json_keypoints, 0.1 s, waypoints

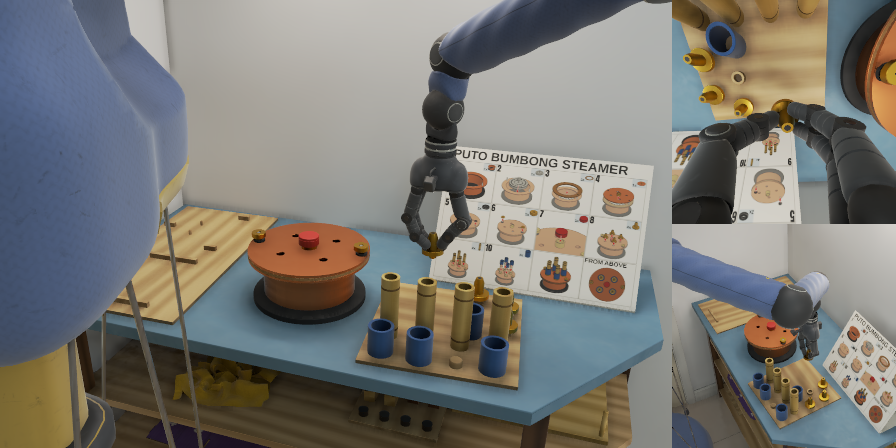R 585 -532 142, -1 0 -100, 34 94 -1, 12, tips 0 -17 175, 15 13 176, -15 23 179. Base. Camera -616 -450 696, 91 9 -40, 10 -100 0
{"arm": {"points": [586.3, -531.8, 261.5, 579.8, -547.4, 141.6, 590.7, -516.9, 141.5], "thumb": [0.0, -16.9, 175.3], "index": [15.2, 13.4, 175.6], "middle": [-15.2, 22.5, 179.3]}, "base": [0.0, 0.0, 0.000]}

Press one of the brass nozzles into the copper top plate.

{"arm": {"points": [623.6, -451.7, 282.8, 619.8, -462.2, 162.9, 626.5, -443.3, 162.7], "thumb": [0.0, 7.1, 163.3], "index": [15.2, -1.0, 169.6], "middle": [-15.2, -3.3, 169.1]}}
